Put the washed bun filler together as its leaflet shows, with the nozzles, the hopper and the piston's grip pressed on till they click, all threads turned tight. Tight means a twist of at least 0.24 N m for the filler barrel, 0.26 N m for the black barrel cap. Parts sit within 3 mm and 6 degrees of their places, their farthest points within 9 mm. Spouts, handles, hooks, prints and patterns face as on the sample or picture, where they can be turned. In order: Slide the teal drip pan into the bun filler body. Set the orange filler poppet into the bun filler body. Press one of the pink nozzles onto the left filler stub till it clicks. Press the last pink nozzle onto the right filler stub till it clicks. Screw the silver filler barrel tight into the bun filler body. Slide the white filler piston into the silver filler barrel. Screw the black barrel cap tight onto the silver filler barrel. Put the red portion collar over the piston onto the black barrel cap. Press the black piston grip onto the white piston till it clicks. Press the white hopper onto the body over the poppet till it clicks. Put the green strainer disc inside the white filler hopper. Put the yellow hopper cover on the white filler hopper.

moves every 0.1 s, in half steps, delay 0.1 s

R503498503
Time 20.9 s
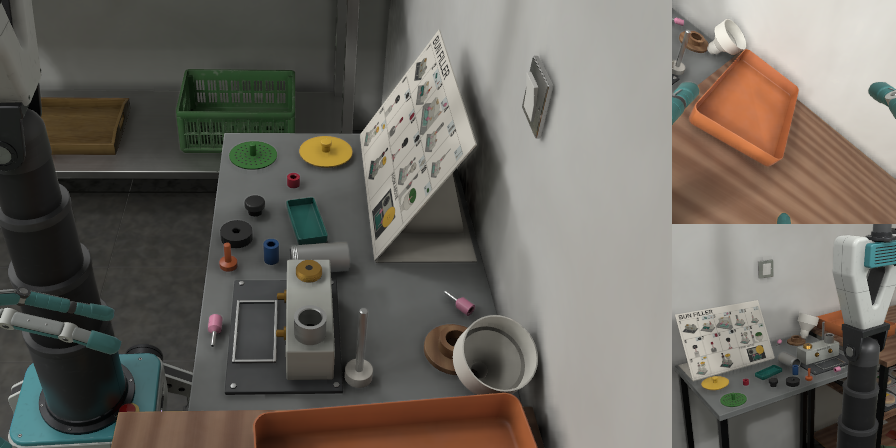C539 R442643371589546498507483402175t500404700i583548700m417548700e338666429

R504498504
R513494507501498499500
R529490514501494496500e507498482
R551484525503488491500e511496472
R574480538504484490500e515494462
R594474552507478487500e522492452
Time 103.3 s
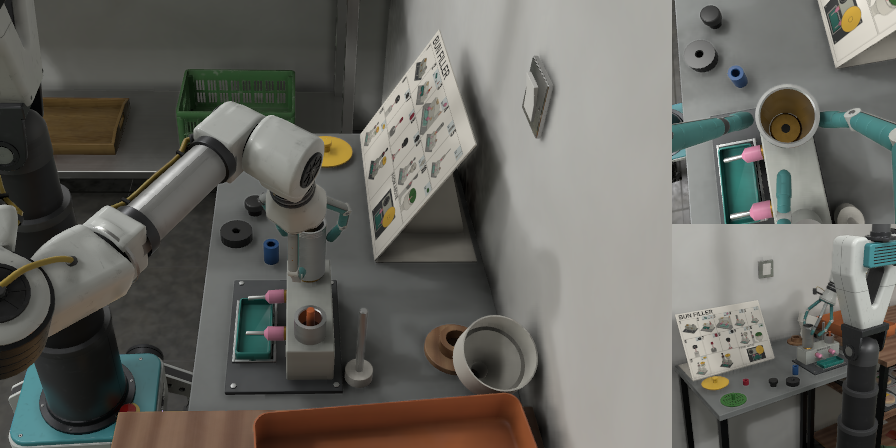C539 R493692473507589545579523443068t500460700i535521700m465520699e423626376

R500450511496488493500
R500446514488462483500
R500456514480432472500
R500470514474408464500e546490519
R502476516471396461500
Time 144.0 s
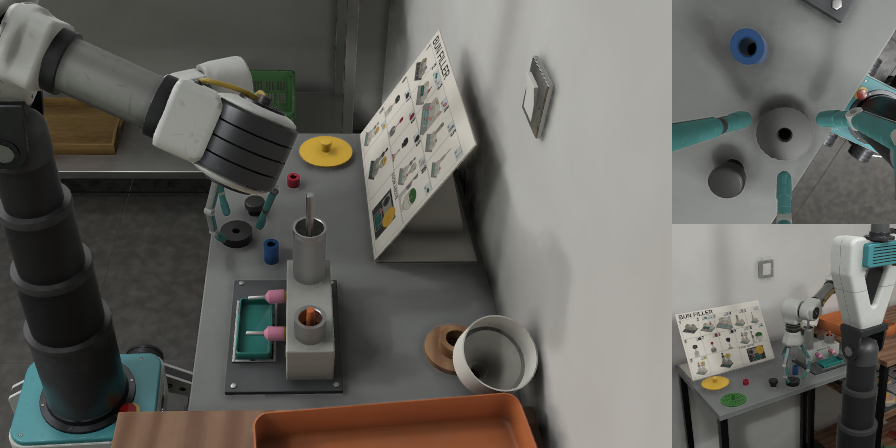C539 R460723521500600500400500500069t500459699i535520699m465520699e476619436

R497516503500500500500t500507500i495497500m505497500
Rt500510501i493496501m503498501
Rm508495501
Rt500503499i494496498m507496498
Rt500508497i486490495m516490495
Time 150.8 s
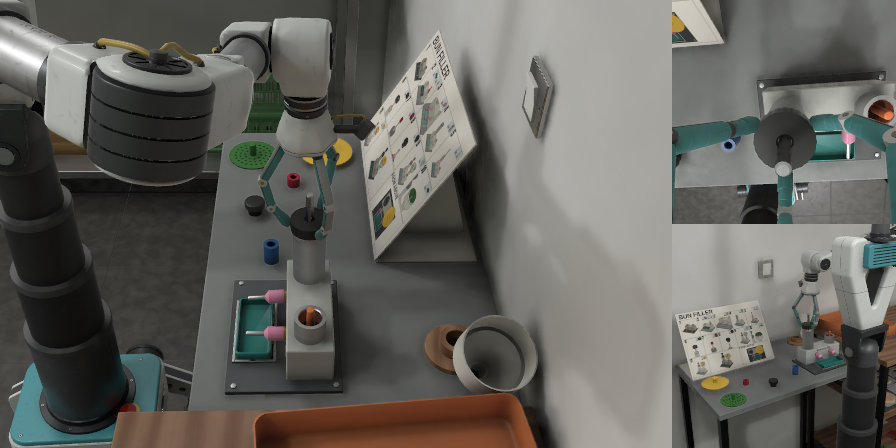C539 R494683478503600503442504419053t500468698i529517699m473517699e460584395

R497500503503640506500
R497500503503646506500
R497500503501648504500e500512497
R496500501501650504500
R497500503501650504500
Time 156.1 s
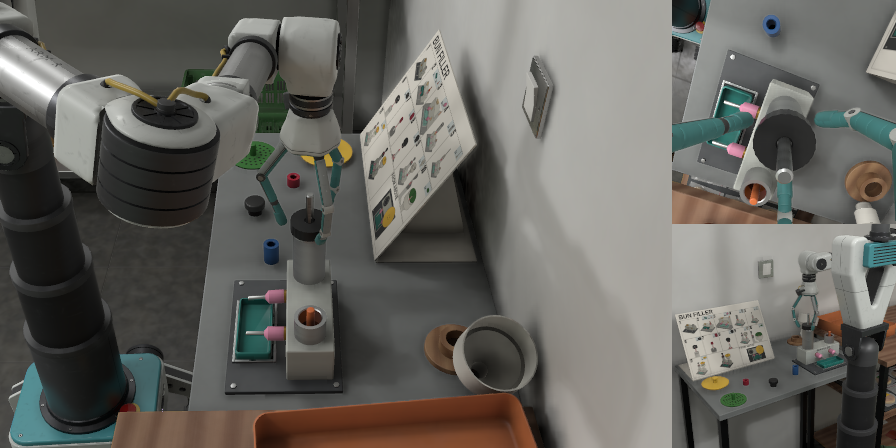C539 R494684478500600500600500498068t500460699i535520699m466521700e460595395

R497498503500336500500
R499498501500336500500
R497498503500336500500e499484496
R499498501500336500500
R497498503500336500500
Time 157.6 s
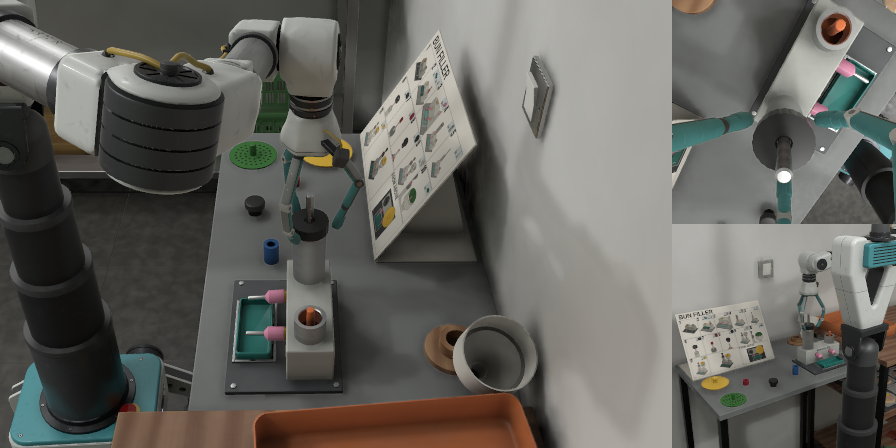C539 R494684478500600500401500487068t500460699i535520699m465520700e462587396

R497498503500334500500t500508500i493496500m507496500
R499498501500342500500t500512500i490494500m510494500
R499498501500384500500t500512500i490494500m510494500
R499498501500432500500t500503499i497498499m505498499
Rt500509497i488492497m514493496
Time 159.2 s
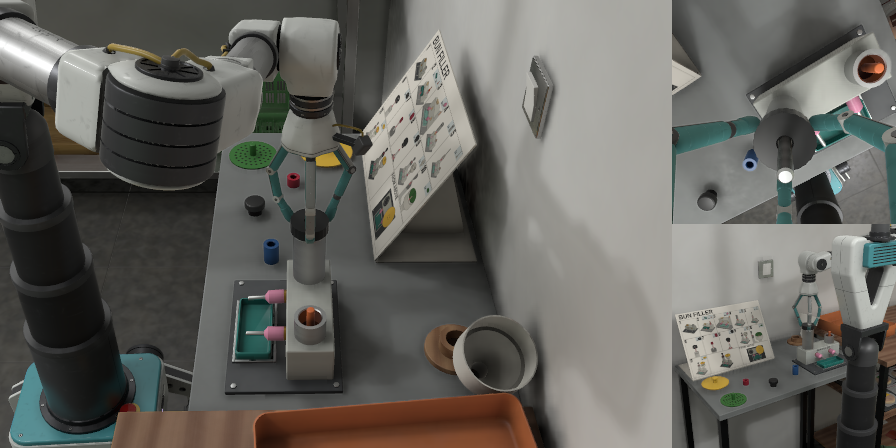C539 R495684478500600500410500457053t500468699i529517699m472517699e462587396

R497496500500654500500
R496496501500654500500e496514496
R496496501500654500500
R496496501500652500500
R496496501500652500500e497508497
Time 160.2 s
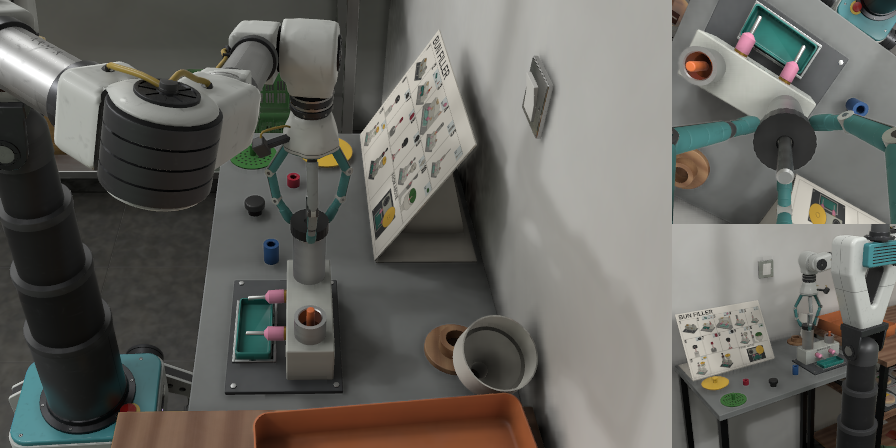C539 R495684478500600500503500600053t500468699i529517699m472517699e461592395

R497496503499654499500
R497496503499652499500
R497496503500652500500e496510496
R497494503501654499500
R497494503501654499500
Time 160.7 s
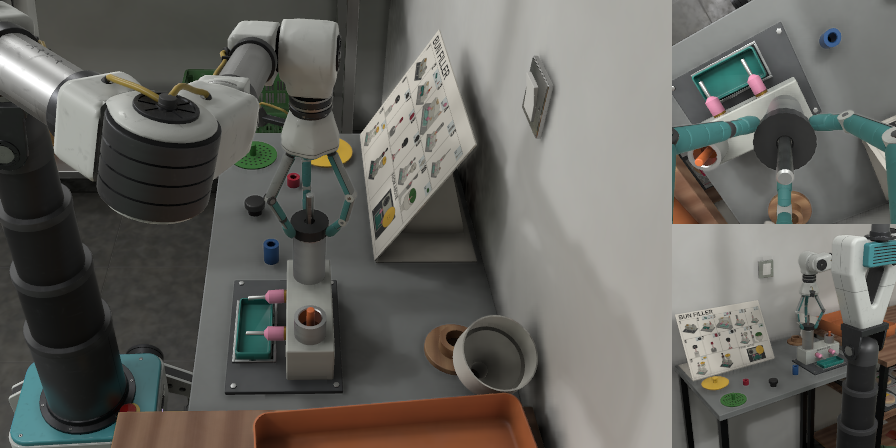C539 R494685478500600500587500550053t500468699i529516699m472517699e461594395

R497494503501654499500
R499496504500654500500e494514494
R499494504500654500500
R499494504500654500500
R499494501501654499500t500516497i477488494m522487493e493508493
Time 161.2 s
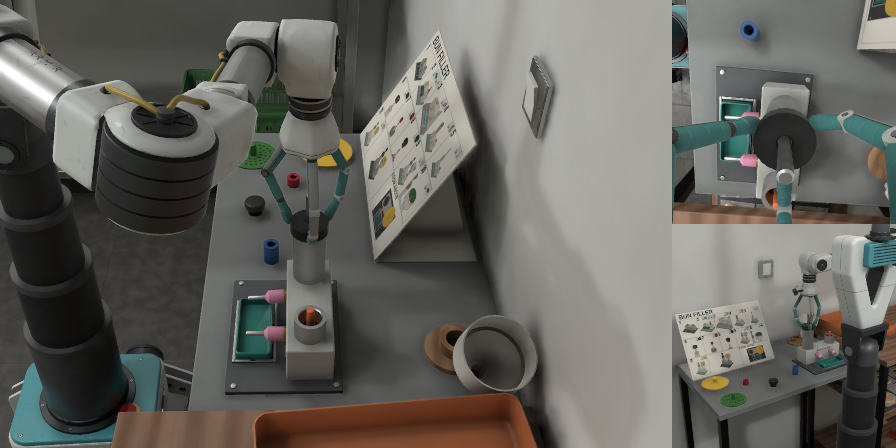C539 R494685478500600500588500452053t500468699i529516699m472517699e460597395

R499494501501646499500
R499494501501608499500
R499494501500564500500
hold
hold
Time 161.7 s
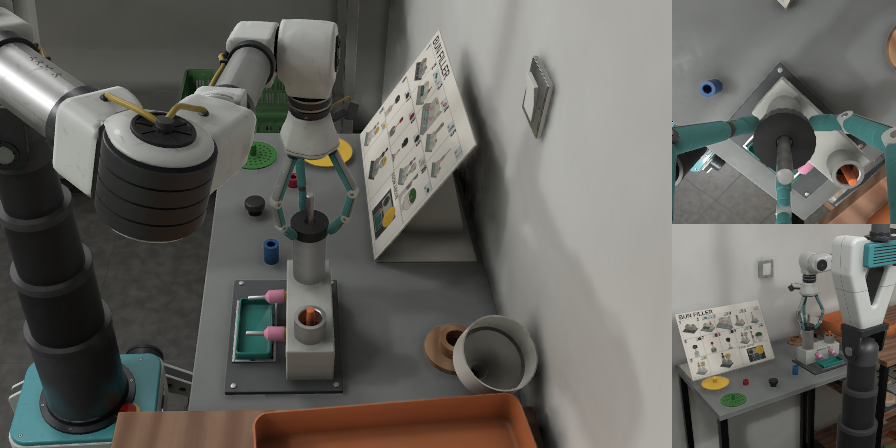C539 R494685478500600500522500402053t500467699i529517699m472516699e459599395

hold
hold
Rt500513497i484491495m517491495
R499494501500498500500t500504499i494497499m506497499
R499494501500496500500t500499500i501500500m499500500
R499494501500486500500t500499500i501501500m499501500
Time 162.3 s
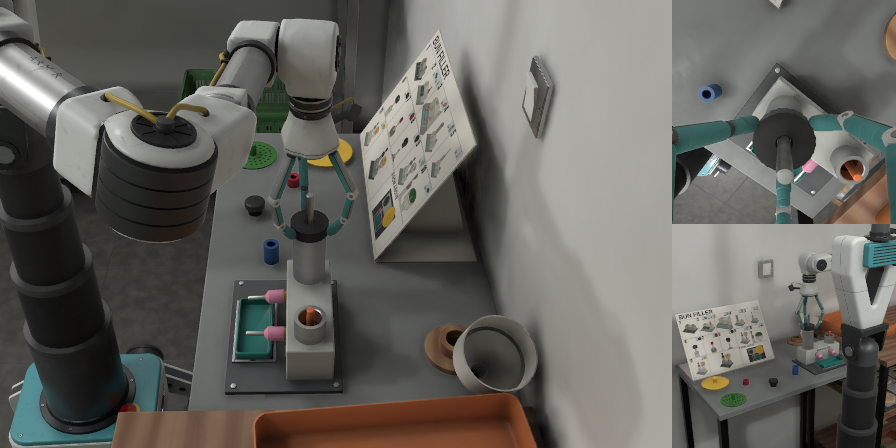C539 R494685478500600500518500402055t500466699i529517699m471516700e460599395

R497496503500450500500t500498500i502501500m499501500
R497496503499406499500t500498500i502501500m499501500
R496498501499370499500t500495500i505502500m496504500e499486496
R496498501500350500500t500496500i504502500
R497498503499340501500
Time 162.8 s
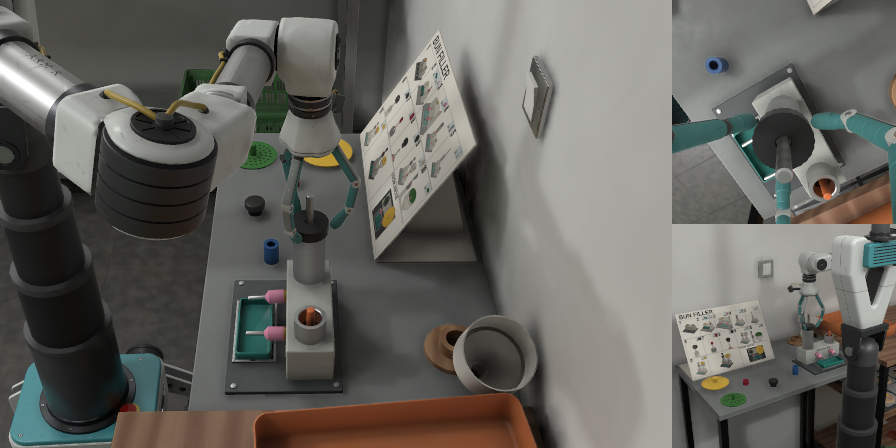C539 R495684478501600500562499421064t500461699i533519699m467519700e460598395

R497498503499336501500e501480499
R497498503497334500500
R499498501500334500500
R497498503500336500500
R496498501499336501500e499486496
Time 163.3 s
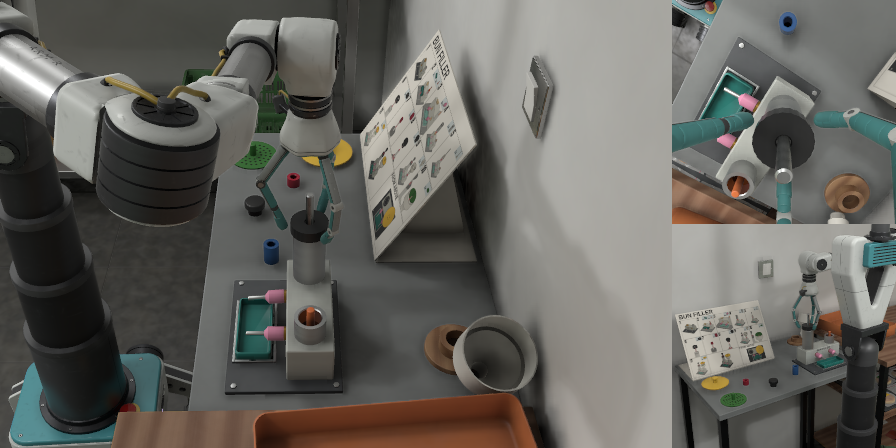C539 R495684478500600500598500519068t500460699i535520699m465520700e460595395

R497498500497336500500
R499496501499334499500e501480501
R497496503500334500500
R497496503500334500500
R497498503499334499500
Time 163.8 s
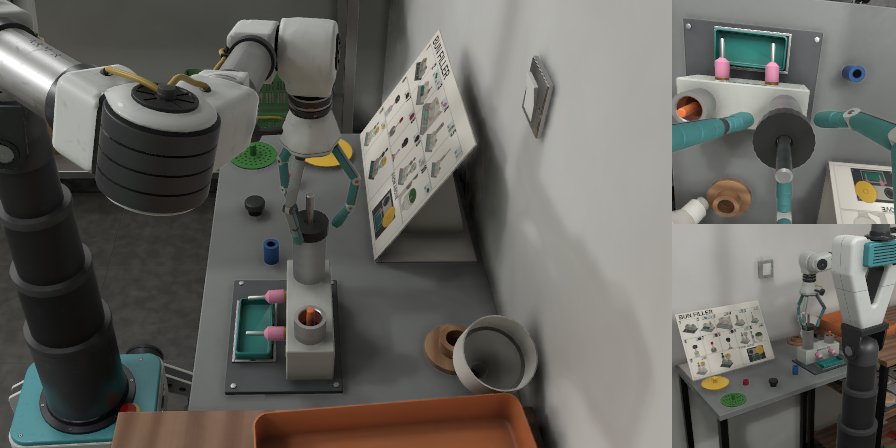C539 R494684478500600500528500596068t500460699i535520699m465520700e461592395

R499498501499334499500e501484501
R497498503497336500500
R497498503497336500500
R497496503499336501500
R497498503499334501500e500486500
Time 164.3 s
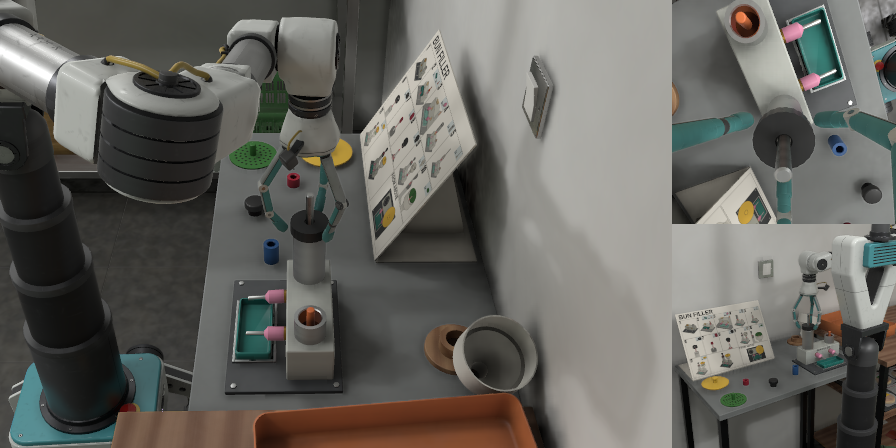C539 R494684478500600500427500569068t500460699i535520699m465520700e461589396

R499496501500334500500
R499496501500334500500
R499498501500336500500e500486497
R497498500499336499500t500502500i498499500m503498499
R497498503499336499500t500508500i493496500m508495499
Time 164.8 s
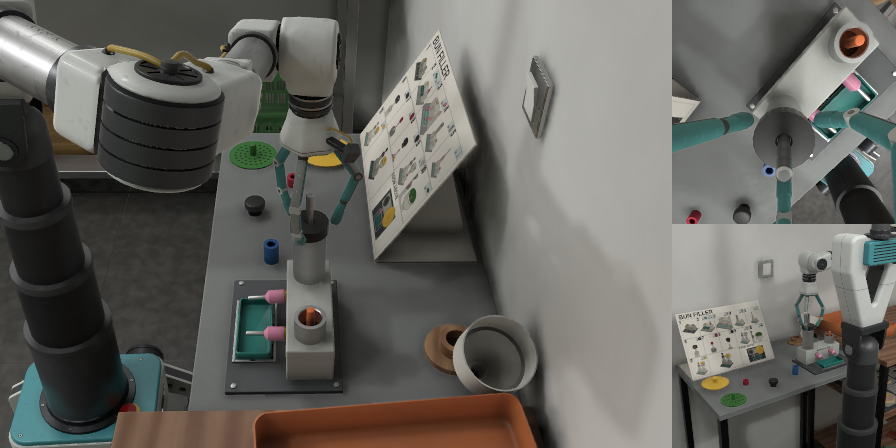C539 R494684478500600500406500466068t500460699i535520699m465520700e462587396

R497496503499342499500t500511500i490494500m511494500e499486499
R497496503500382500500t500511500i490494500m510494500
Rt500502499i495497499m504498499
Rt500509497i487492496m513493496
R497500500500490500500t500516495i478487492m521488493
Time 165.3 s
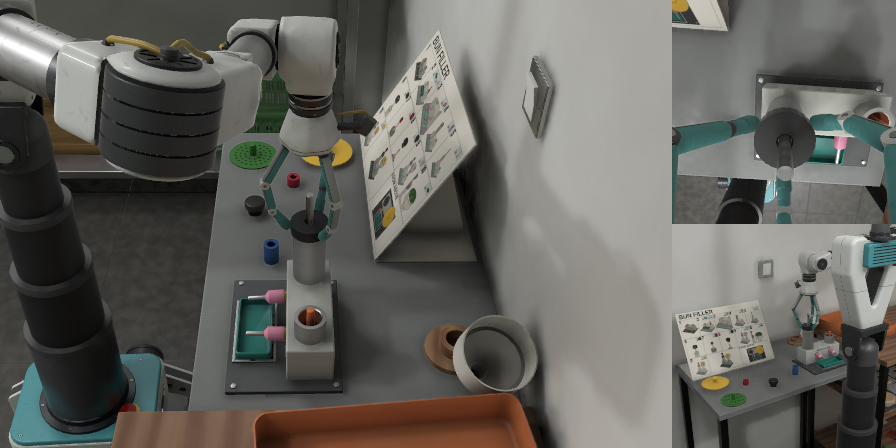C539 R494684478500600500461500408055t500467699i529517700m471517700e462584397

Rt500517496i478486493m522488493
hold
hold
R497498503500546500500
R497498503500590500500
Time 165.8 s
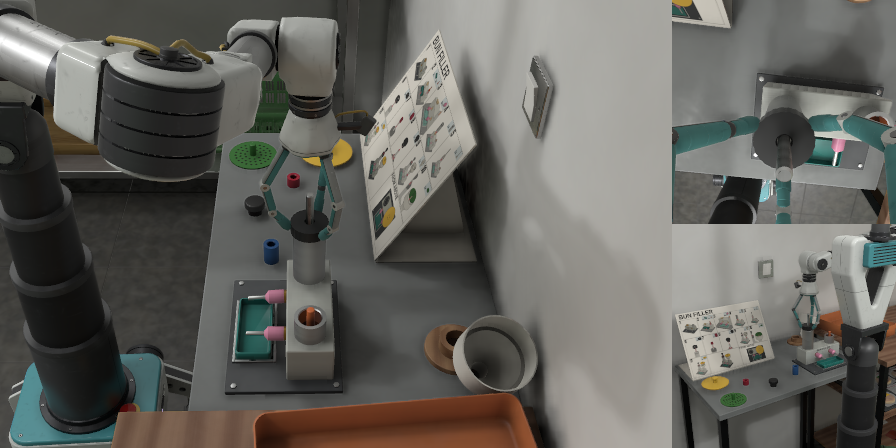C539 R494684478500600500463500407052t500468699i528516699m472516699e462584397

R497498503500630500500e496510496
R499500501500644500500
R499500501500650500500
R499500501500652500500i477489493e497510494
R496500501500654500500
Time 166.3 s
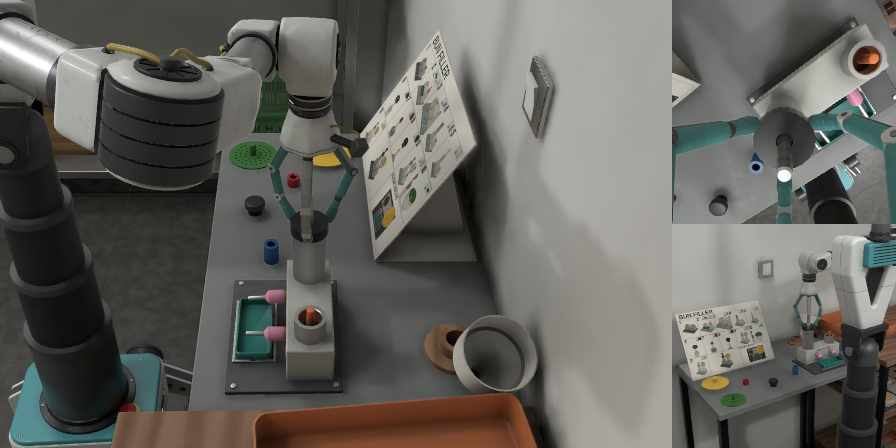C539 R494684478500600500406500466052t500468699i529515699m472516699e462586396

R496500501500654500500
R496500501500654500500
R497500503500654500500e496516496
R497500503500654500500
R497500503500654500500e496514496
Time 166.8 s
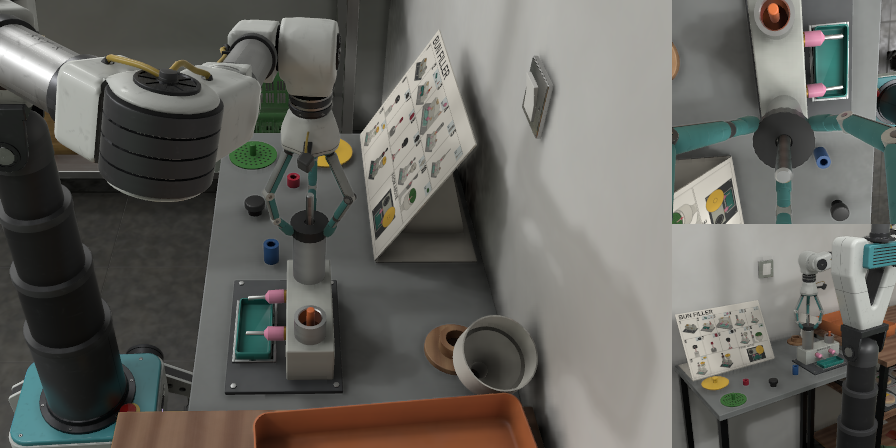C539 R494684478500600500422500563052t500468699i528516699m472516699e462589396

R497500503501652499500
R497500503501652499500e493512490
R497500503501652499500
R497500503500654500500
R497500503500654500500e496514496
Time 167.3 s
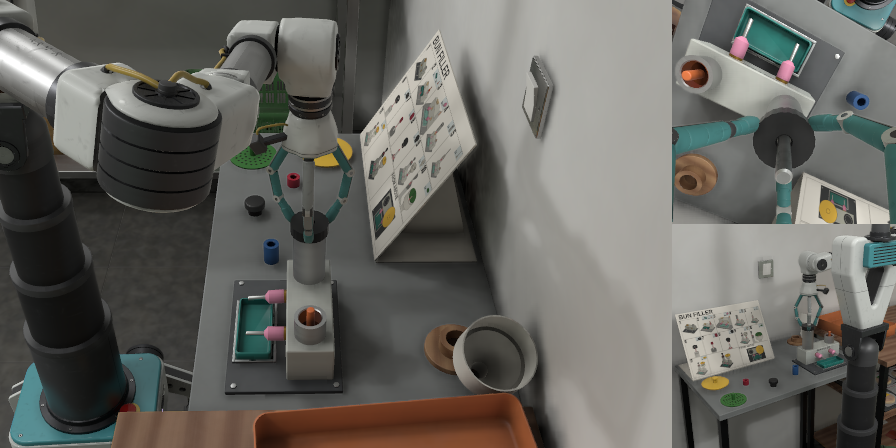C539 R494684478500600500513500599052t500468699i528516699m472516699e461592395

R497500503500654500500
R497500503501654499500
R497500503501654499500e493514493
R497500503501654499500
R497502503501652499500
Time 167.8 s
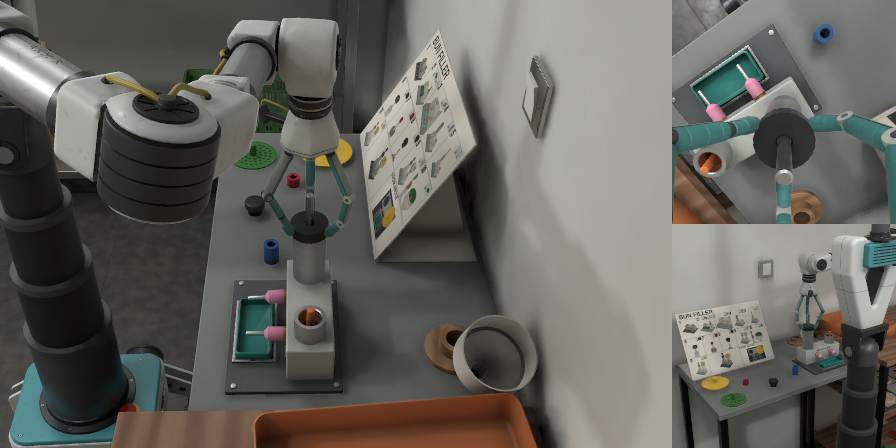C539 R494684478500600500591500540052t500468698i528516699m472516699e461595395

R497502503500652500500e493516493
R497502503500654500500
R497502503500654500500e494512494
R497502503500654500500
R497502503500654500500
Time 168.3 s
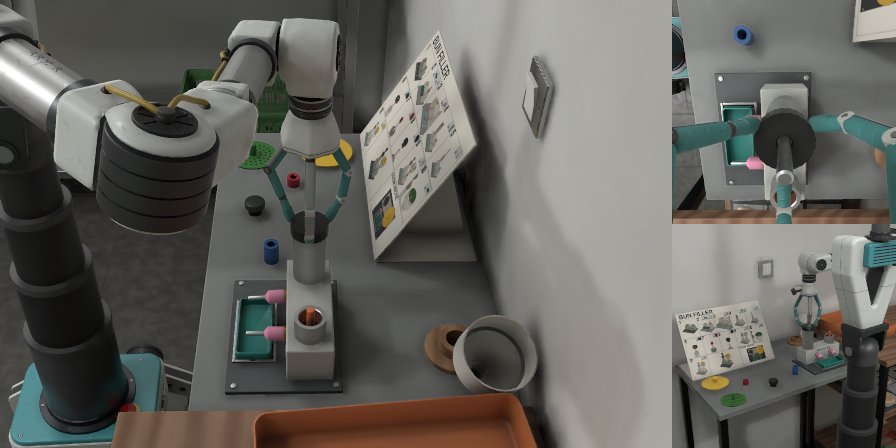C539 R494685478500600500582500443052t500468698i528517699m472517699e460597395

R497502503500646500500e493512493
R499502501499608499500
R499500501499564499500
hold
hold
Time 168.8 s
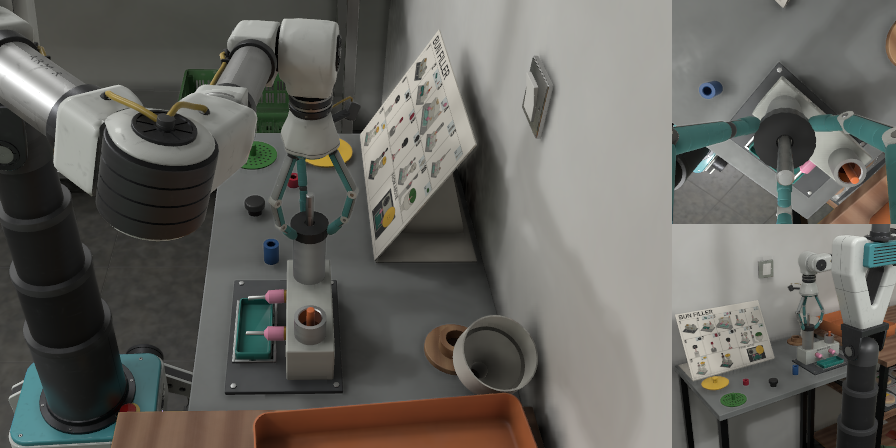C539 R494685478500600500520500402052t500468698i529517699m472517699e460599395

Rt500514497m521486494
hold
Rt500511498i483490496m516490496
R496500501500498500500t500504499i494497499m506497499
R496500501500496500500t500499500i501500500m500501500
R497502503500494500500t500499500i501501500m499501500
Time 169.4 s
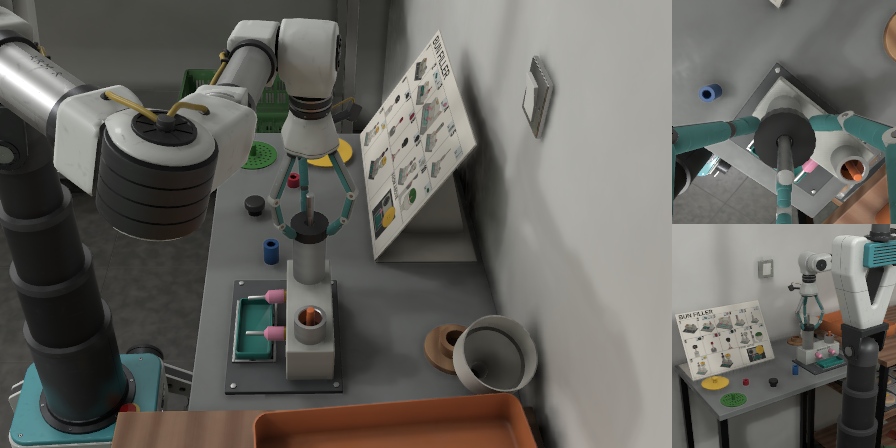C539 R494685478500600500518500402054t500467698i529517699m472517699e460599395

R499500501500486500500t500498500i501501500m498501500
R499500501500450500500t500498500i501501500m498501500
R499500501500406500500t500495500i504502500m496502500
R499498501500368500500t500495501i505502500m496502500
R497498503500348500500i504501500e500484497
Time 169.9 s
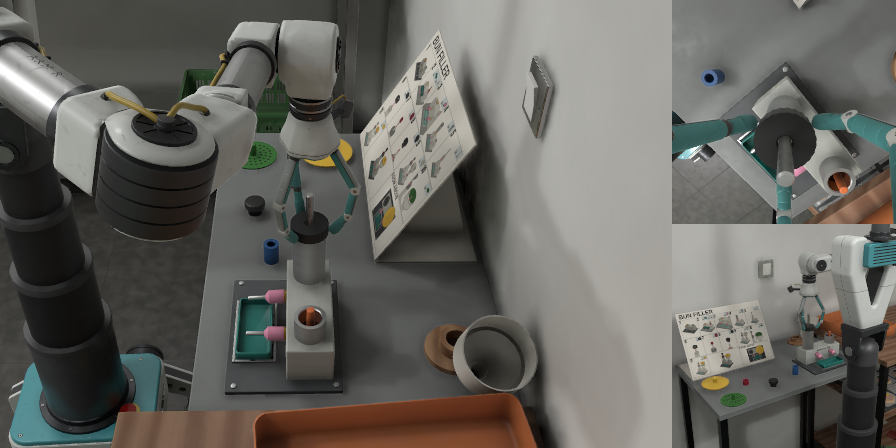C539 R494685478500600500546500411062t500463698i533519699m468519699e460599395

R497498503500340500500
R497498503500336500500i500500501
R499498501500336500500e500482497
R497498500500336500500i499500500
R499498501500336500500
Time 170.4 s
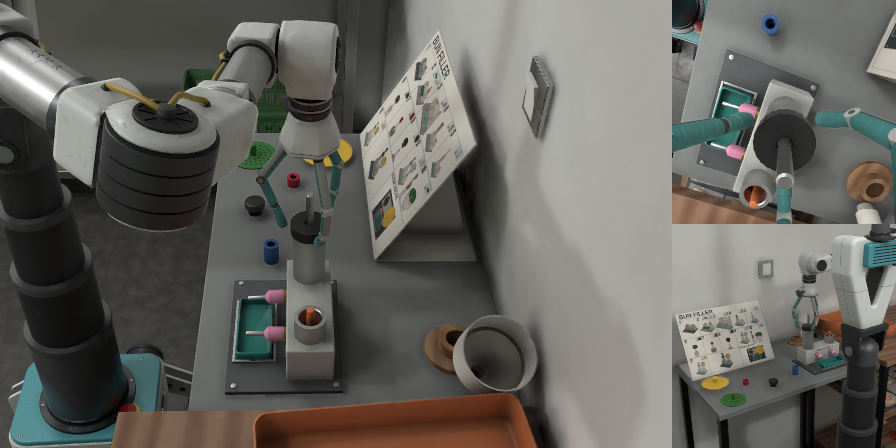C539 R494685478500600500600500497067t500460699i535520700m466520699e460597395

R497496503500334500500e500480497
R497498503499334499500m499500501
R499498501499334499500
R497498503499336499500
R497498500500336500500e500484500
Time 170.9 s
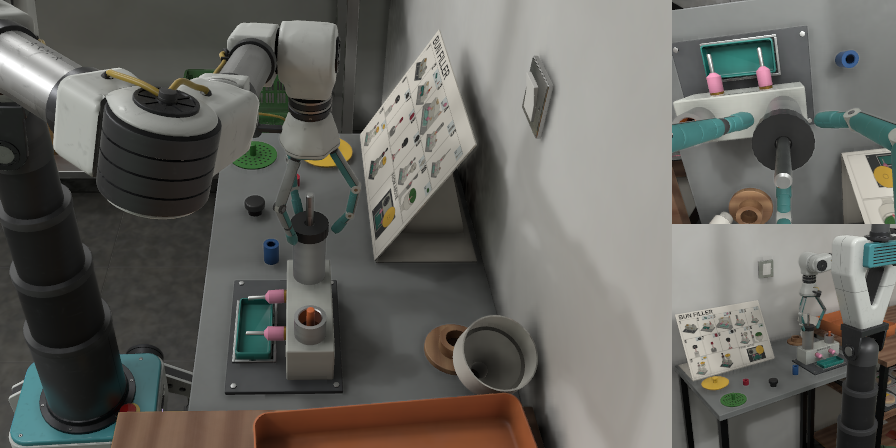C539 R494685478500600500548500588068t500460699i535520699m465520700e461593395

R497498503500336500500
R499498501500334500500
R497498503499334499500
R499498501499334499500e501484501
R499498501499334499500
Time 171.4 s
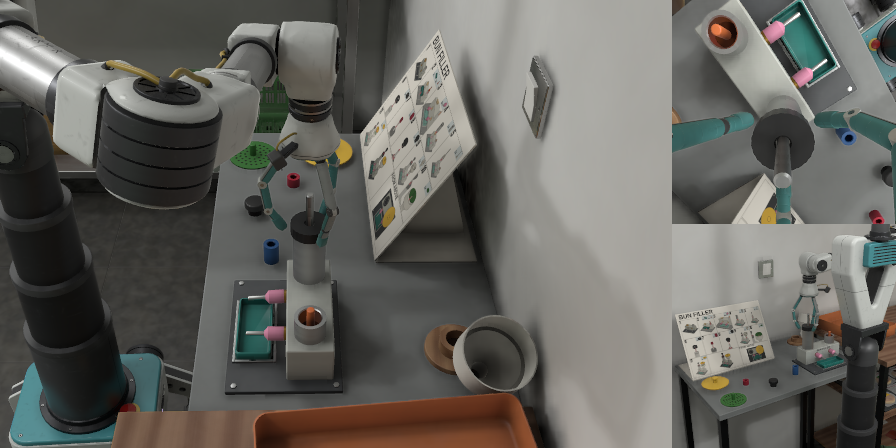C539 R494685478500600500444500583068t500460699i535520699m465520700e461591395

R497498503499334499500
R497498503500336500500
R496498501500336500500e500486500
R497498500500336500500
R499498501499334499500t500502500i498499500m503499500
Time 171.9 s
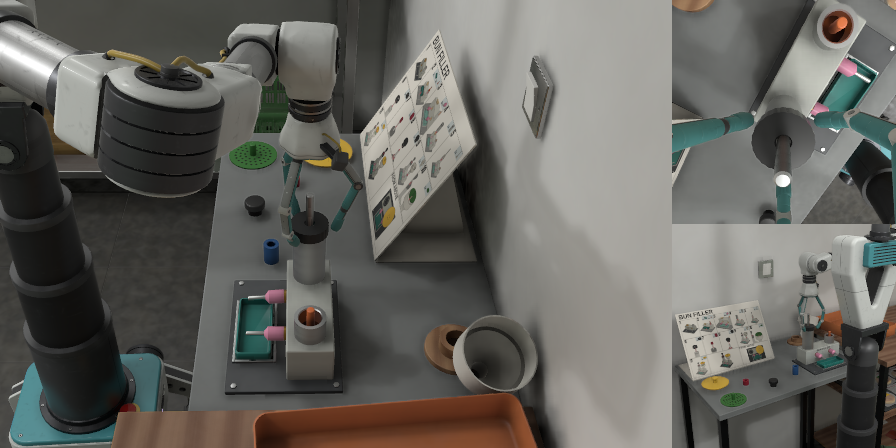C539 R494685478500600500401500487068t500460699i535520699m465520700e462588396

R499498501499334499500t500508500i493496500m508496500
R497498503499342499500t500512500i490494500m511494500e500484500
R497498503500384500500t500512500i490494500m510494500
R496498501500432500500t500503499i496497499m505497498
Rt500509497i487491496m513492495
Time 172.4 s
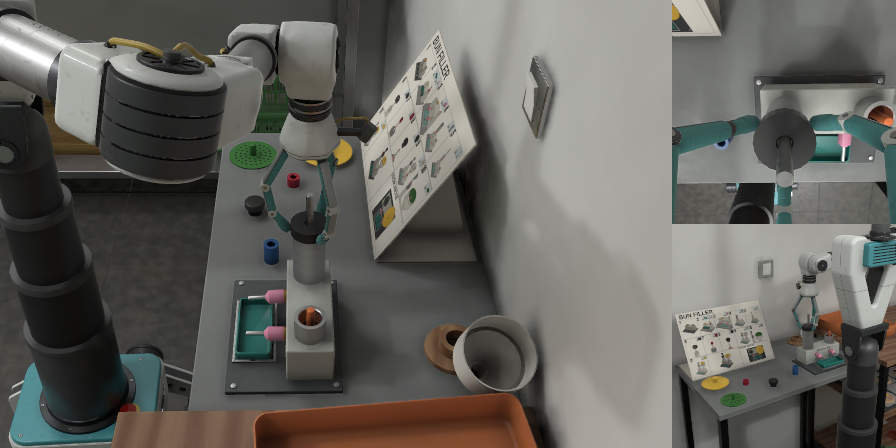C539 R494685478500600500456500410055t500467700i530518700m471517701e462585397

Rt500516495i478486492m521487492
Rt500517495
R497496503t500517496
R497496503500506500500t500520495i475486492m524487492
R497496503500544500500t500522495i473484491m527485492
R497496503500588500500t500522494i472484490m527485491
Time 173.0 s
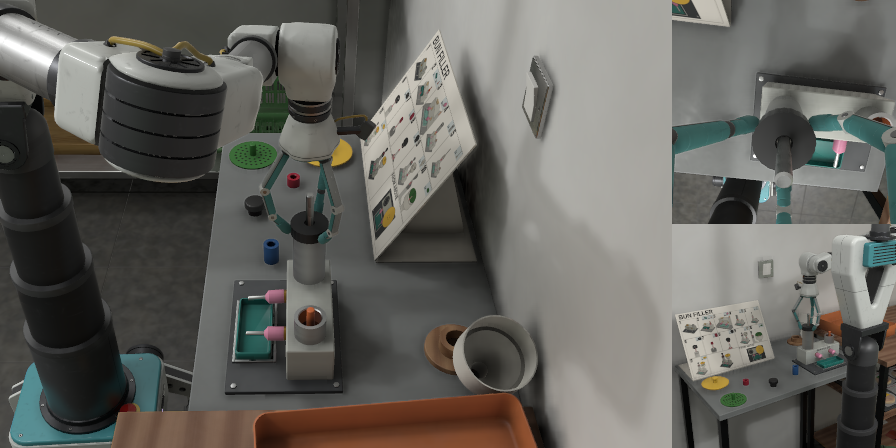C539 R494686478500600500463500407053t500467699i529517699m472516699e462585397

R497496503500624500500m527483491e497510494
R497496503500642500500m526482491
R497496503500648500500
R497494503500650500500e494508492
R497494503500652500500
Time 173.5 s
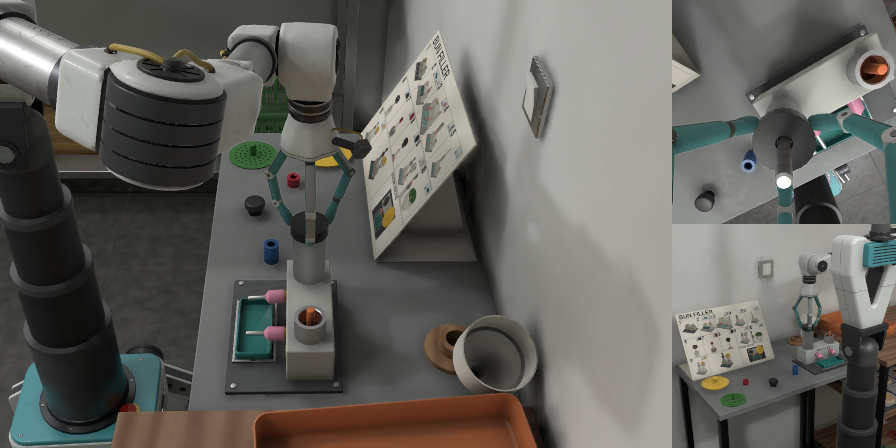C539 R494686478500600500410500456053t500467698i529516699m473517699e462587396

R496494501500652500500
R497494503500652500500i471486491m526482491
R496494501500652500500e494514494
R497494503500652500500
R497494503500648500500e496510496
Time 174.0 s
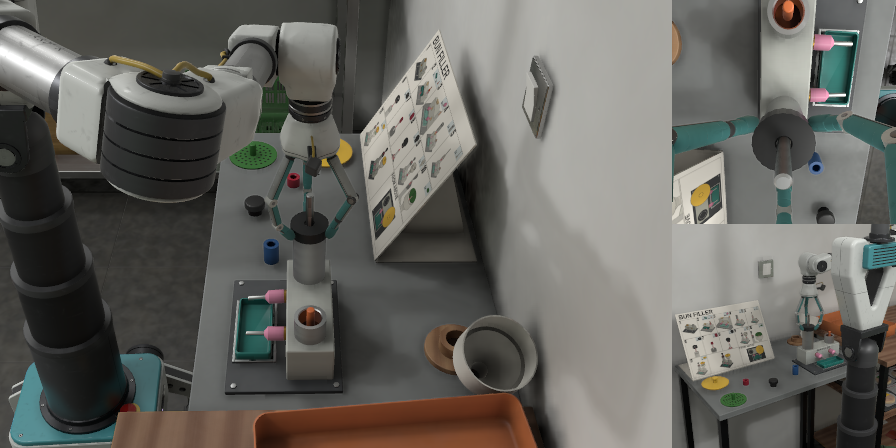C539 R494686478500600500415500553053t500467698i528516699m472516699e462590396

R497494503500632500500
R497494503500614500500
R497494503500600500500
R497494503500594500500e494504492
R497492503501590499500
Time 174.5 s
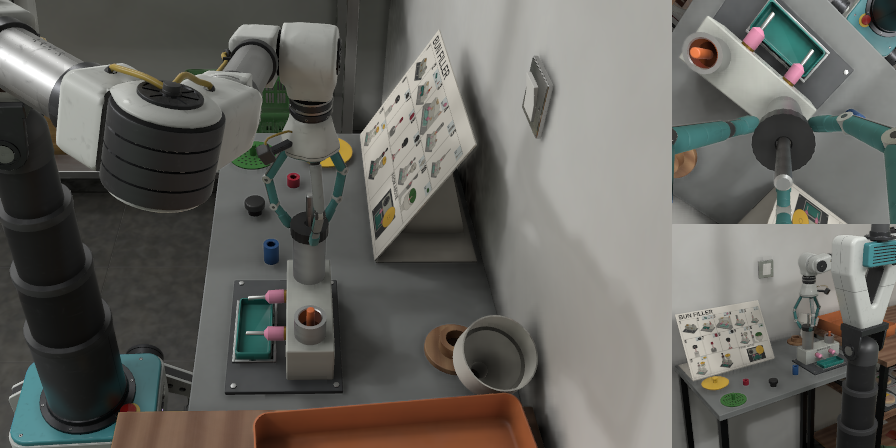C539 R494686478500600500485500599053t500467698i528516699m472516699e461592396

R497492503500586500500
R496492501500572500500
R496494501500554500500
R497496503500492500500t500521495i470488490m525479490
hold
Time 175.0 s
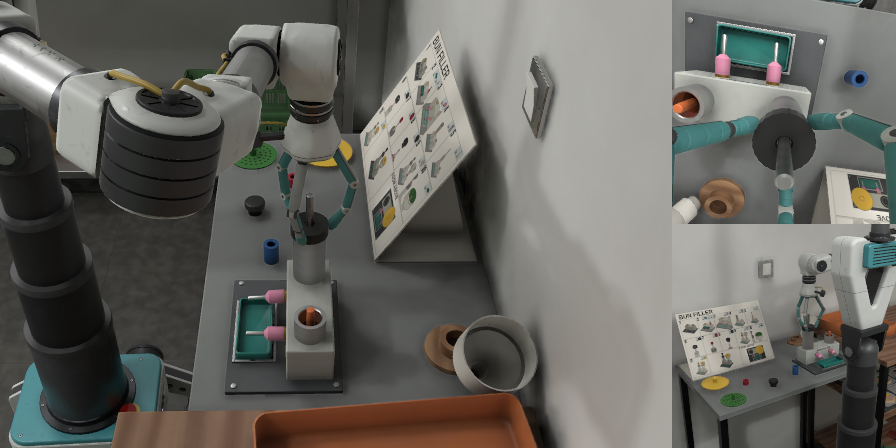C539 R495686478500600500536500593053t500467698i530514699m473518699e461593395

Ri468490490m523477490
R497496503i470488490m525480490
hold
Rt500523494i470484489m530480489
R499496501500510500500t500525494i468483489m532479488
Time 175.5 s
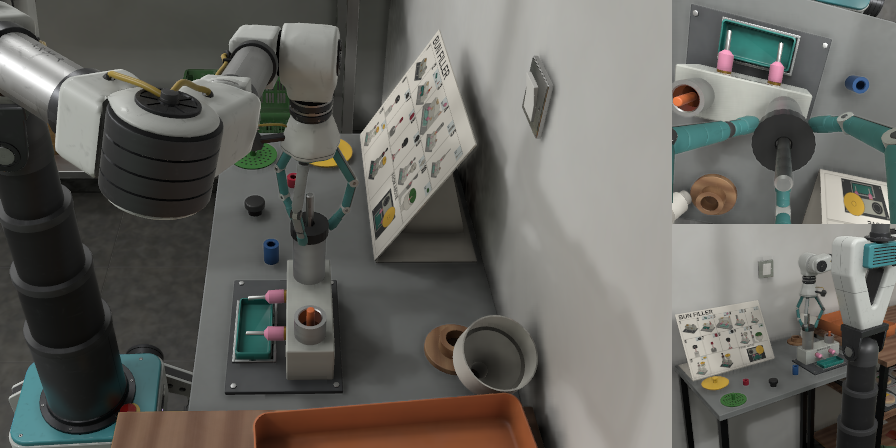C539 R494686478500600500526500597053t500467698i527517699m471516699e461593395

R499496501499518499500t500525493i468482488m533479487
R497496503499526499500i467483488
R497496503500528500500
R497496503500530500500
R496496501500530500500i464487488m529475488
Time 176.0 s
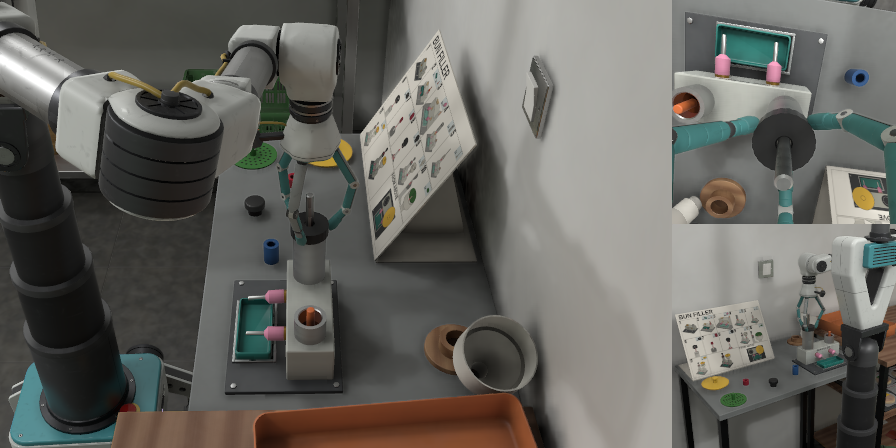C539 R495686478500600500536500593052t500467698i530514699m474518699e461594396

R496498501500494500500i462489487m527474488
Ri460491487m525472488
hold
hold
hold
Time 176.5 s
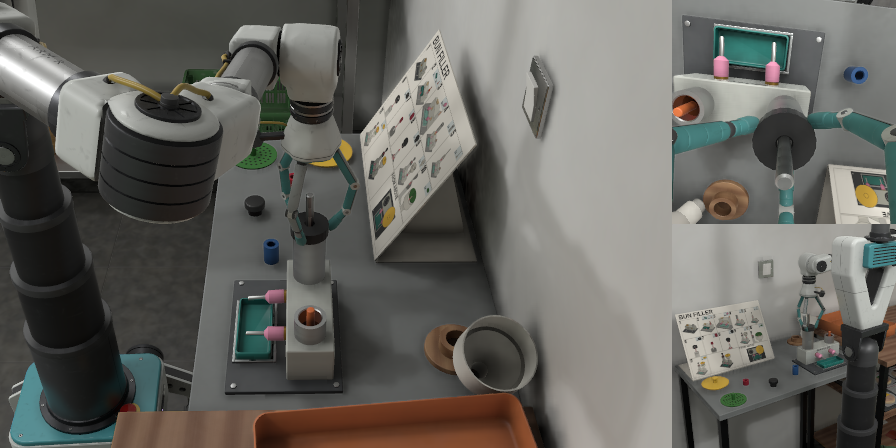C539 R495686478500600500536500593052t500467698i530514699m474518699e461594395

R497496503t500515497i477492494m517484494
Rt500503500i496499500m503497500
Rt500499500i501500500m499500500
Rt500499500i501501500m499500500
Rt500498500i501501500m498500500
Rt500498500i501502500m498500500
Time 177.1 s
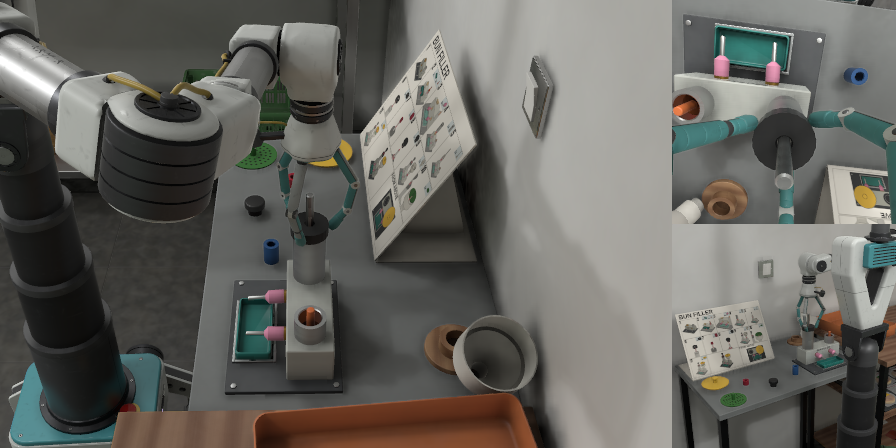C539 R495686478500600500536500593058t500465698i532515699m472519699e461594395

Rt500493500i505504500m492503500
Ri505505500
Rt500496501m494502500
Rt500499501
Ri500501500
hold
R497488503
R497462503
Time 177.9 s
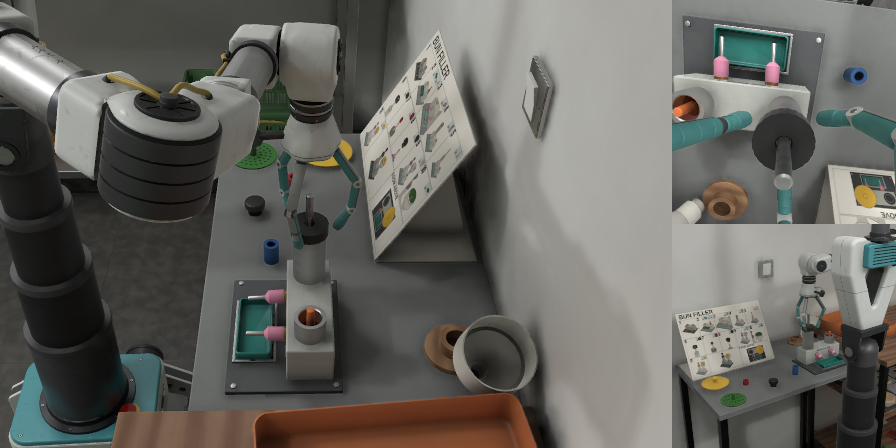C539 R495686478500600500536500593072t500458699i537521699m464522699e461594395

R497430503
R497396503e494448489
R496382513501502499500t500499500e496442496
R492386537504506499500e506448508
R488414567510514498500e517464525
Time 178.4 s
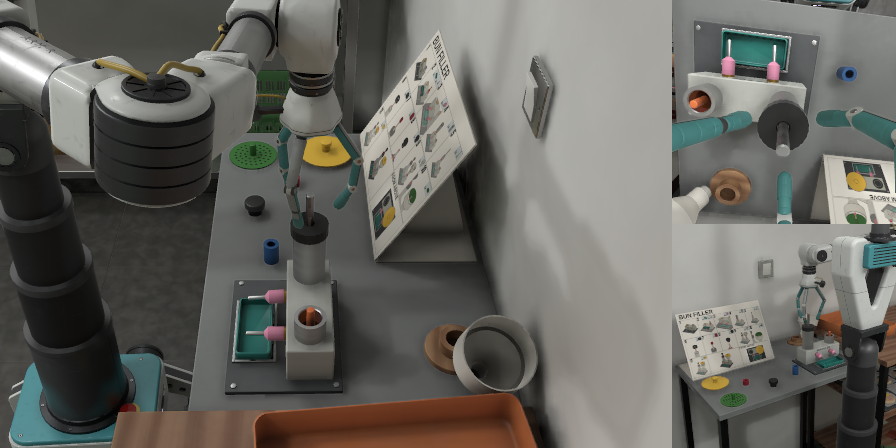C539 R495673479500600500537500593072t500458699i537521699m464522699e460588394

R483460598516524498500e527490535
R482504616521530498500e533518540
R481536626525536500500
R481556626528536500500
R481566626530538501500
